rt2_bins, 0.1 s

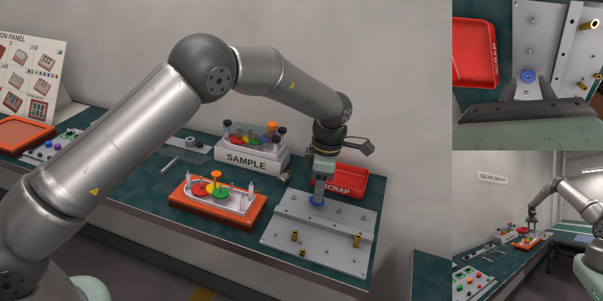R 302 -587 45, 0 0 -100, -91 42 0, 47. Base. Camera -342 -247 601, 83 -14 -54, -16 -99 0

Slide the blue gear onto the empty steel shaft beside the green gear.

0 128 128 123 128 128 128 146 128 128 128
